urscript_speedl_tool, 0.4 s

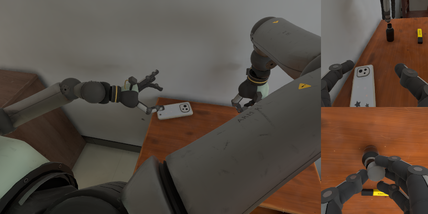R 299 544 438, 6 100 -1, 100 -6 -7, 21, tips 0 -18 145, 23 10 145, 0 21 147, -23 10 144. L -30 489 462, 93 33 15, 6 25 -96, 63, tips 0 41 145, 23 -103 129, 0 -39 147, -23 -103 129. Camera 1408, -4 76 65, 100 5 0

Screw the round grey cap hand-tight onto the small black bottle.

speedl(in_tool([-0.001, -0.001, 0.000, 0.00, 0.00, 0.00]), a=5) # right
rq_move(243) # right
set_thumb([0.000, -0.002, 0.001]) # right
set_index([0.000, 0.000, -0.003]) # right
set_middle([0.000, 0.002, 0.002]) # right
set_ring([0.000, 0.000, 0.000]) # right
speedl(in_tool([0.000, 0.000, 0.000, 0.00, 0.00, 0.00]), a=5) # left
rq_move(127) # left
set_thumb([0.000, 0.000, 0.000]) # left
set_index([0.000, 0.000, 0.000]) # left
set_middle([0.000, 0.000, 0.000]) # left
set_ring([0.000, 0.000, 0.000]) # left
